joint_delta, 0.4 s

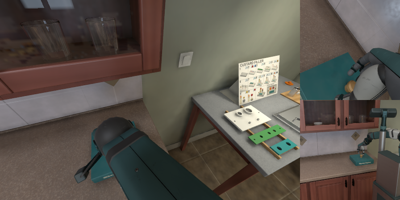R joints -101 2 105 36 0, -54 502 1023, 0 0 -100, -20 98 0, 31, tips 15 15 124, 16 78 126, 7 44 74. Torso joints 478. Base. Head 62 41. Camera -20 247 1438, 36 66 -66, 88 -48 0

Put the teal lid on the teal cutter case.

R489383532585504501t500500500i499501500m500500500
